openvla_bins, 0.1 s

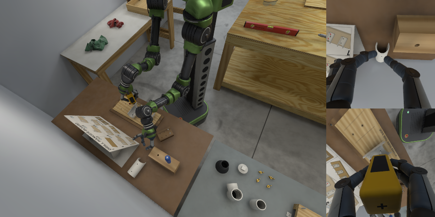R -222 -69 1087, 13 51 85, 88 -45 13, 35, tips 0 -26 144, 12 26 146, -12 27 146. L -112 237 976, -25 82 51, 79 48 -39, 52, tips 0 16 146, 12 -16 147, -12 -89 139. Base. Camera 1907, -11 -50 -86

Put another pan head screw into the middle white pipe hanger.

128 129 129 128 128 128 41 128 128 128 128 128 128 128 128 128 128 128 128 128 128 128 105 128 128 128 128 128 128 128 128 128 128 128 128
